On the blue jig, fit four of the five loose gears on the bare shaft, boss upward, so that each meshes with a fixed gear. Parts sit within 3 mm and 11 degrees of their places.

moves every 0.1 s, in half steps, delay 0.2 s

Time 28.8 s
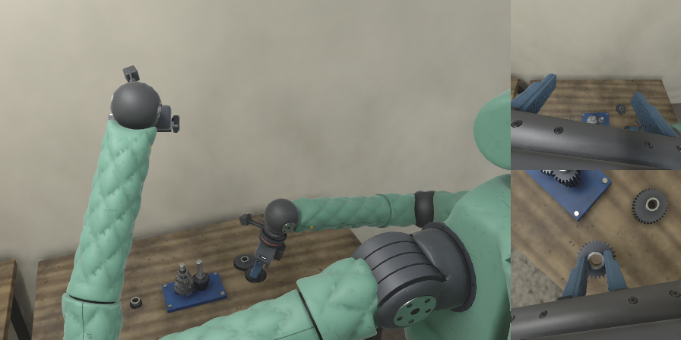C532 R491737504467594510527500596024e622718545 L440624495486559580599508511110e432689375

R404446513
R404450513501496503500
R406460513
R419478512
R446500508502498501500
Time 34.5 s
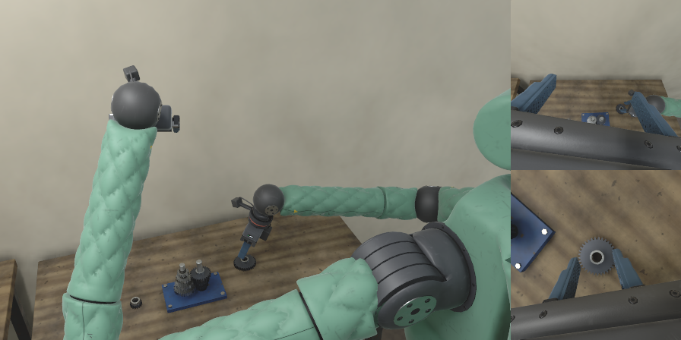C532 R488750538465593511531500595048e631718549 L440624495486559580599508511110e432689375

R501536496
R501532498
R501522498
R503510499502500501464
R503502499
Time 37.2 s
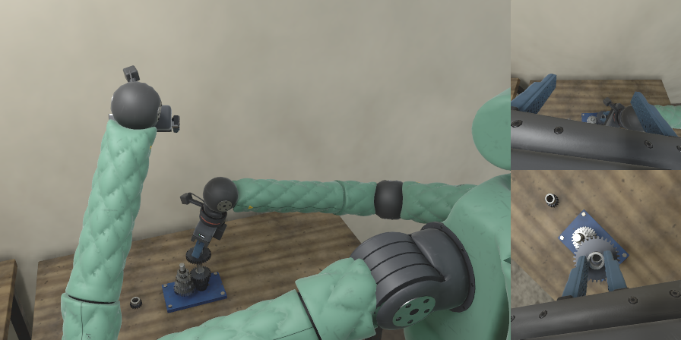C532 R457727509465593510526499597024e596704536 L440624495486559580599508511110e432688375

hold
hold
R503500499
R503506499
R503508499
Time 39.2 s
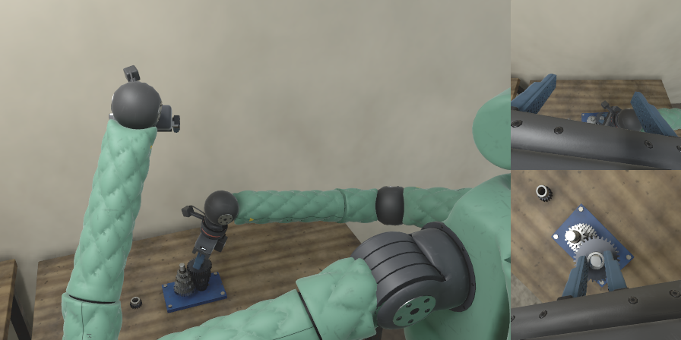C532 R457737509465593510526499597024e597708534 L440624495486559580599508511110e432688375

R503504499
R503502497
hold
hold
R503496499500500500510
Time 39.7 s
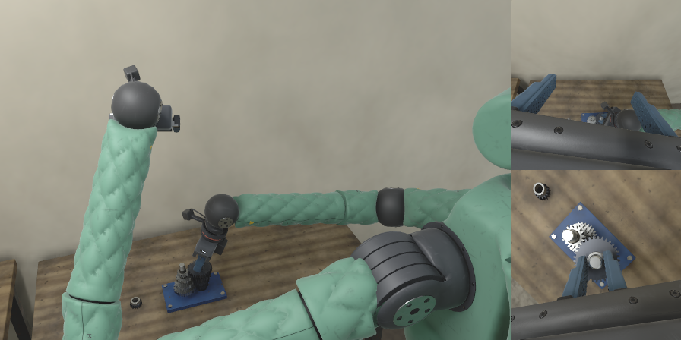C532 R457739509465593510526499597024e598709534 L440624495486559580599508511110e432688375

R503496499500500500509
R503494499
R504490499
R507476498
R514462496500500500532
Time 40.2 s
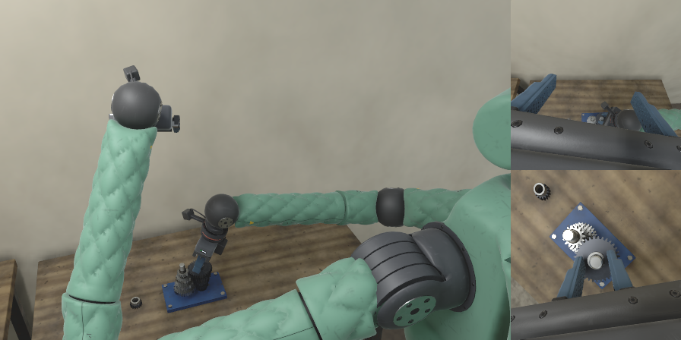C532 R457738509465593510526499597033e598709534 L440624495486559580599508511110e432688375

R531438490
R550422486499500502500e513488517
R560412481502500507500e524492523
R561416477502500511500e529494525
R560422479502500511500e530494523
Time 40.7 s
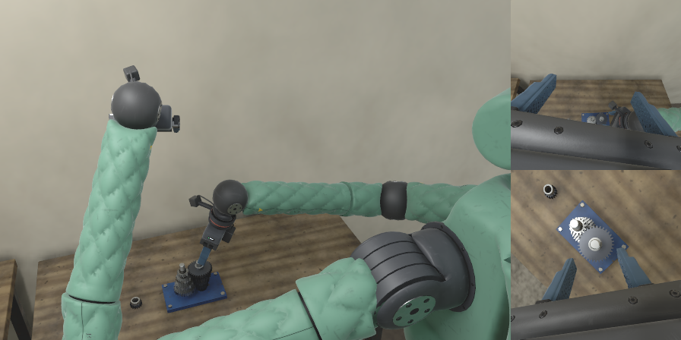C532 R467721506461592511526499597065e602706540 L440624495486559580599508511110e432688375

R553436481502498511500
R540462484
R527488490
R515498495500500500500
hold
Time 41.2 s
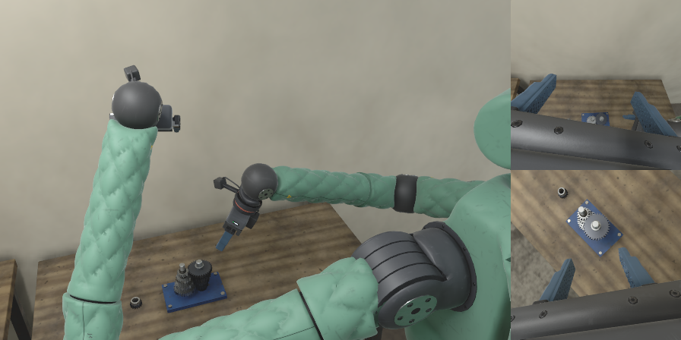C532 R478711502456589512525500597065e610705545 L440624495486559580599508511110e432689375

hold
hold
hold
hold
hold
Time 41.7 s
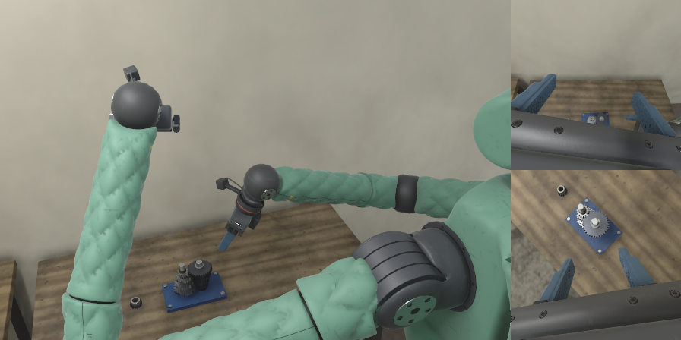C532 R478711502455589512525500597065e610706545 L440624495486559580599508511110e432688375

hold
hold
hold
hold
hold
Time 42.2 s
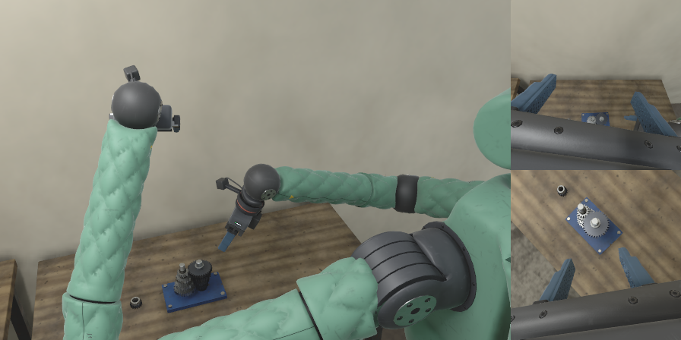C532 R478711502455589512525500597065e610706545 L440624495486559580599508511110e432688375

done
